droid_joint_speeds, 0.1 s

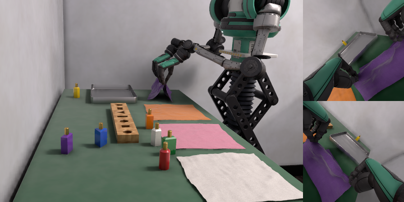R joints -14 37 -11 125 19 -60 22, 388 -212 102, 5 4 -100, 98 16 6, 0, tips 15 38 123, 21 47 124, 3 45 125, -12 47 122, -28 49 109. L joints 9 13 -45 111 -7 -73 35, 402 -19 103, 7 -3 -100, -97 25 -7, 0, tips 17 -41 125, 21 -48 125, 7 -52 127, -12 -47 122, -27 -49 110. Torso joints 379. Base. Camera 767 1430 370, -20 -95 -24, -98 19 5

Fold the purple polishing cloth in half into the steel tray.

[0.01, 0.03, 0.06, 0.16, 0.00, -0.13, 0.03, 1.00, 0.000, 0.000, 0.000, 0.000, 0.000, 0.000, 0.000, 0.000, 0.000, 0.000, 0.000, 0.000, 0.000, 0.000, 0.000, 0.01, 0.00, -0.01, 0.17, -0.07, -0.10, -0.01, 1.00, 0.000, 0.000, 0.000, 0.000, 0.000, 0.000, 0.000, 0.000, 0.000, 0.000, 0.000, 0.000, 0.000, 0.000, 0.000, 0.000, 0.000, 0.000, 0.00]
